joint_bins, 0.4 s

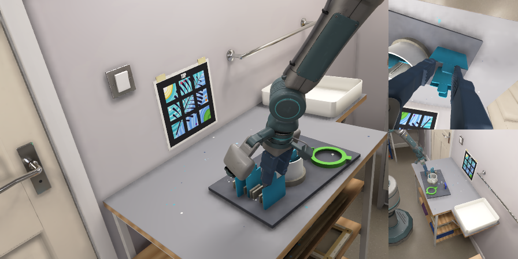R joints 0 20 126 -20 18 39, 519 -30 102, 28 -11 -95, 36 93 0, 38. Torso joints 138. Camera 242 640 619, 52 -73 -44, -85 -51 -17

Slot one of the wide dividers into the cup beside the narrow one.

128 128 128 128 128 128 0 128
